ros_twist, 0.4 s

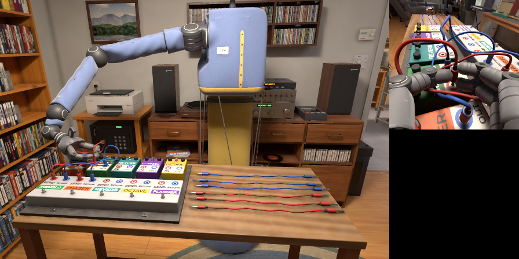R 688 -597 91, 26 90 -34, 96 -27 4, 6, tips 0 -14 160, 15 14 159, -15 14 163. Base. Camera 1542 -36 537, -94 -13 -33, -13 99 -1

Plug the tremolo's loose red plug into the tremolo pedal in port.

twist: {linear: {x: 0.002, y: 0.002, z: 0.020}, angular: {x: -0.08, y: 0.03, z: -0.02}}
gripper: {position: 0.018}
thumb: {thumb_x: 0.000, thumb_y: -0.059, thumb_z: 0.025}
index: {index_x: 0.000, index_y: 0.039, index_z: 0.016}
middle: {middle_x: 0.000, middle_y: 0.056, middle_z: 0.017}
cmd_vel: {linear: {x: 0.000, y: 0.000}, angular: {z: 0.000}}
